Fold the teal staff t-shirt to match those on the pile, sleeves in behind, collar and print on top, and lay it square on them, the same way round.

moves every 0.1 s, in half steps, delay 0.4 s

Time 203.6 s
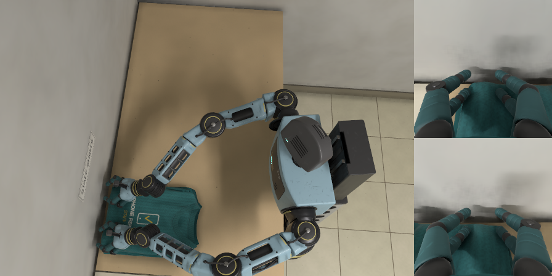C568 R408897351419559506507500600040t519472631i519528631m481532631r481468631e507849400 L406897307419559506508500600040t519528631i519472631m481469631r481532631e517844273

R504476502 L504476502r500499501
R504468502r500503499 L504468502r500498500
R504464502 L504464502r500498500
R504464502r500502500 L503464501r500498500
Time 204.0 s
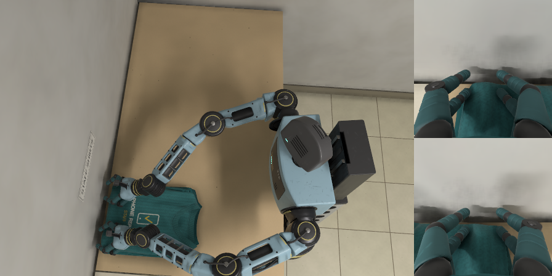C568 R408897352419559506507500600043t519470631i519530631m481531631r481467631e506848401 L406897307419559506508500600043t519530631i519471631m481470631r481533631e518844272

R504464502 L503466501
R502464503 L504464502
R504468502 L502466503
R504478502 L502476503
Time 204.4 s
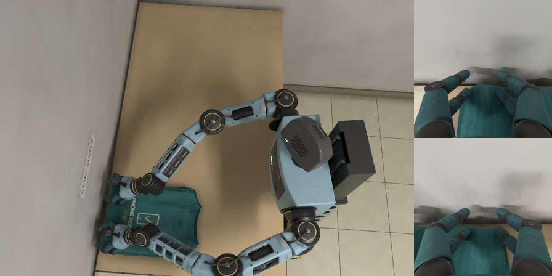C568 R408893352419559506507500600043t519470631i519530631m481530631r481469631e506846402 L406892307419559506508500600044t519530631i519470631m481470631r481532631e518842272

R504488502
hold
R502498503
hold
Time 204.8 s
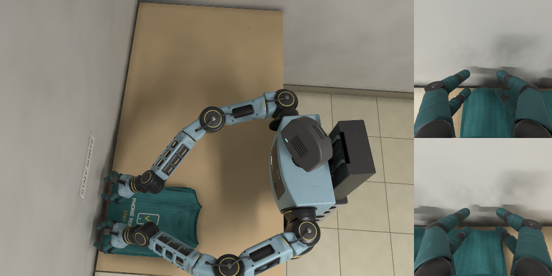C568 R409887352419559506507500600043t519470631i519530631m481530631r481470631e506843403 L406887307419559506508500600044t519530631i519470631m481470631r481531632e519839271

R504496502t500498500i500502500m500501500r500498500 L506496501t500501500i500498500m500499501r500501500
R509490504 L510488501
R515480502499500498500t500497500i500503500m500503500r500497500 L514480500501500497500t500503500i500497500m500497501r500502500
R521474503500500496500 L520472502500500496500m500498500
R526468500500500496500t500496500i500504500m500504500r500496500 L523470500500500496500t500504500i500496500m500496500r500504500
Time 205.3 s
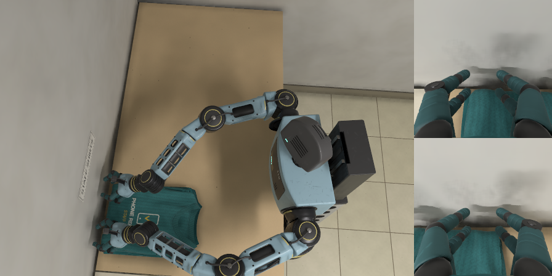C568 R408885352419559506507500600043t519470631i519530631m481530631r481470631e506842403 L406885307419559506508500600044t519530631i519470631m481470631r481531632e519839271

R529466501500500496500 L528466499500500496500
R532462501499500494500t500495500i500505500m500505500r500495500 L532464499499500494500t500504500i500495500m500495500r500505500
R536460501500500493500t500497500 L535460499499500494500
R539460502500500493500t500495500i500505500m500505500r500495500 L539460499500500493500t500505500i500495500m500495500r500505500
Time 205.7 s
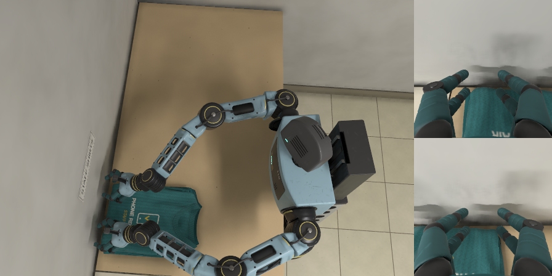C568 R411882352420560506507500600049t519467631i519532631m481533631r481468631e506840405 L408882307420560506508500600049t519533631i519468631m481468632r481532631e520837270

R542458500500500493500m500504500 L541458498500500493500
R545458500500502493500t500495500i500506500m500506500r500494500 L546458497500500493500t500505500i500494500m500494500r500506500e521474480
R551458499499502491500 L548456498499500491500t500504500e523472481
R554458499499500491500t500495500i500506500m500506500r500494500 L553458498499500491500t500505500i500494500m500494500r500506500e525474480
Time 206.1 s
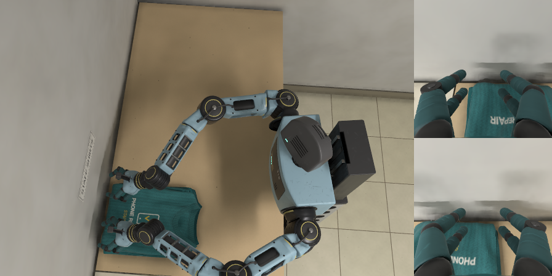C568 R416875351422563506507500600058t519463631i519537631m481537631r481463631e506835409 L413876306422563506508501600057t519537631i519463631m481463632r481537631e522833266

R558460502499500491500t500496500 L557458497499500491500t500504500i500495500
R559460501499500491500t500494500i500505500m500505500r500494500 L559460496500500488500t500506500i500494500m500494500r500506500
R564462500500502488500t500495500i500505500m500505500r500495500 L561460495500500488500i500495500r500505500
R566462499500502488500t500495500i500506500m500506500r500494500 L563462496500500488500t500506500i500494500m500493500r500507500
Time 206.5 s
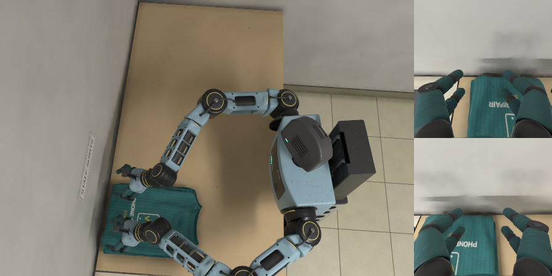C568 R425868351425566506508500600068t519458631i519542631m481542631r481458631e506829413 L421868305425566505507500600068t519542631i519458631m481458632r481542632e527829261

R568464500499500487500t500495500i500506500m500505500r500495500 L569464497500500488500t500505500i500495500
R570466499499500487500t500495500i500506500m500506500r500494500 L571464496499500487500t500506500i500493500m500493500r500507500
R573466499500500488500t500495500i500505500m500505500r500495500 L572466495499500487500m500495499
R574468498500500488500t500494500i500506500m500506500r500494500 L572468495497500488500t500506499i500494499m500494499r500506499
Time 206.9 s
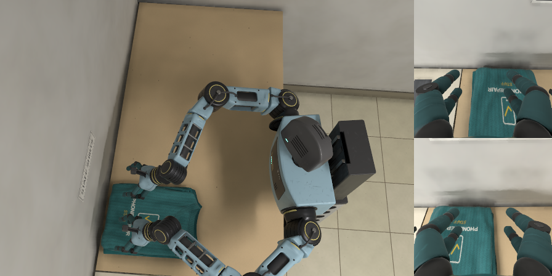C568 R435862351429570505508500600080t519452631i519548631m481548631r481452631e508824417 L432861304429570506508500600080t519548631i519452632m481452632r481548632e532825257

R574470498500500488500m500505500 L574470494498500489500
R574472498500502488500t500495500i500506500m500506500r500494500 L575472496500500488500t500505500i500494500m500494500r500506500e533488482
R573474499500502488500 L572474495500500488500i500496500m500496500r500504500
R572476498500500488500t500496500i500505500m500505500r500495500 L571476496500500488500t500504500i500495500m500495500r500505500
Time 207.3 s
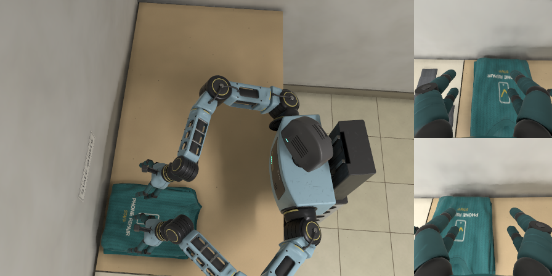C568 R448855350434575505507500600092t519446631i519554631m481554631r481446632e509820419 L444855303434575505508500600093t519555631i519445632m481446631r481554632e539823252

R568480500499500491500t500497500 L568478495498500489500t500503500
R566482499499500491500t500496500i500504500m500504500r500496500 L565482495498500489500t500504500i500496500m500496500r500504500
R561484500499500491500 L561484495499500491500
R558486499499500491500t500497500i500503500m500503500r500497500 L557486497499500491500t500503500i500497500m500497500r500503500
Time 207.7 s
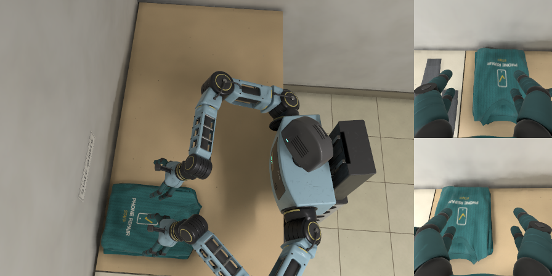C568 R461851349439579505508500600104t519440631i519560631m481560631r481440631e511816421 L457851302438579505508500600104t518560631i519440631m481440631r481560631e545821248

R551488499500502493500 L553486498499500491500
R545490500500502493500 L546488497
R531494500 L531492500
R515496502
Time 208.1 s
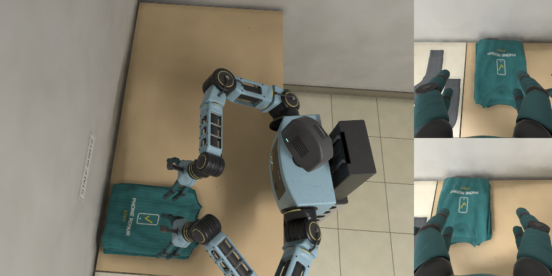C568 R472848349443582504507500600112t519435631i519565631m481564631r481436631e512813422 L469848300442582505508500600112t518565631i519435631m481435631r481564631e551821244

hold
L499498503499500498500
hold
hold
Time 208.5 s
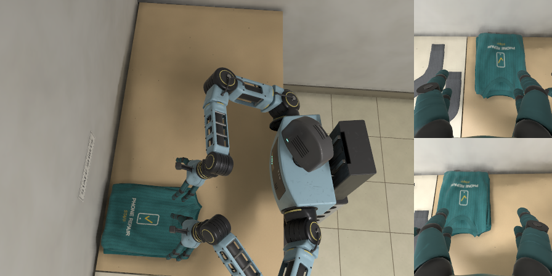C568 R479846348445584504508500600112t519434631i519566631m481566631r481434631e513812422 L476846300445583504508500600112t518566631i519434631m481434631r481566631e554822243

hold
hold
hold
hold
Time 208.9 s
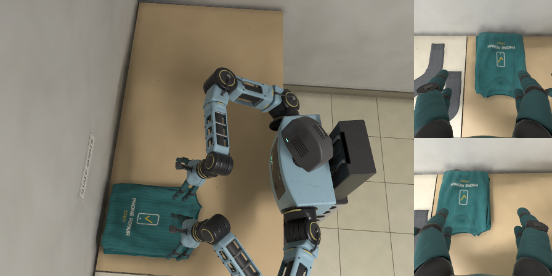C568 R479846349446584504508500600112t519434631i519566631m481566631r481434631e513812422 L476846300446584504508500600112t518566631i519434631m481434631r481566631e554822243

hold
hold
hold
hold
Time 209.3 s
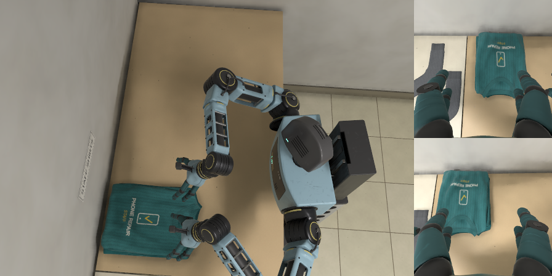C568 R479846349446584504508500600112t519434631i519566631m481566631r481434631e513812422 L476846300446584504508500600112t518566631i519434631m481434631r481566631e554822243

hold
hold
hold
hold
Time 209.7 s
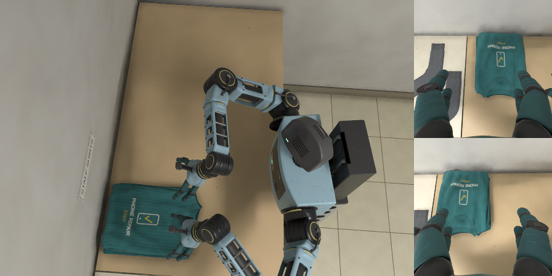C568 R479846349446584504508500600112t519434631i519566631m481566631r481434631e513812422 L476846300446584504508500600112t518566631i519434631m481434631r481566631e554822243

done
